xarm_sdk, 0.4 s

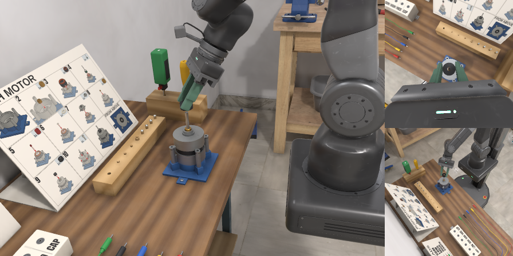R 426 -40 195, 47 26 -84, 48 -88 0, 31. Camera 178 674 579, 27 -81 -52, -96 -27 -7
arm.set_servo_cartesian([425.8, -40.0, 194.8, 179.9, -32.6, 29.0])
arm.set_gripper_position(237)

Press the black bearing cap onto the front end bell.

arm.set_servo_cartesian([426.7, -40.3, 189.2, 179.8, -32.5, 29.1])
arm.set_gripper_position(4)
